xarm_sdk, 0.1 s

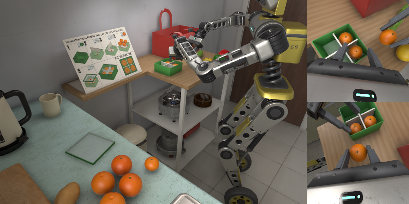R 436 -216 131, 40 49 -77, 77 -64 0, 50. L 504 -130 124, 20 -67 -72, -96 -29 0, 60. Base. Camera 309 1245 632, 21 -83 -51, -97 -24 0
right.set_servo_cartesian([435.9, -215.8, 131.1, -179.9, -39.5, 50.4])
right.set_gripper_position(387)
left.set_servo_cartesian([503.6, -130.4, 124.3, 179.9, -44.0, -73.1])
left.set_gripper_position(467)
base.move(0.0, 0.0, 0.0)

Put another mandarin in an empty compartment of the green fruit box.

right.set_servo_cartesian([461.9, -193.8, 153.1, -180.6, -40.3, 43.2])
right.set_gripper_position(351)
left.set_servo_cartesian([501.7, -97.8, 145.8, 181.4, -46.3, -69.8])
left.set_gripper_position(568)
